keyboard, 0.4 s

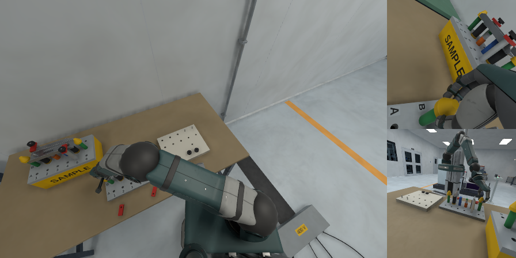R -488 789 242, -1 100 0, -95 -1 31, 27, tips 16 26 124, 24 67 125, 6 67 125. Base. Head 0 54. Camera 898, 0 81 59, 100 0 0

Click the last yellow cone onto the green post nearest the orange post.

> f10 x15
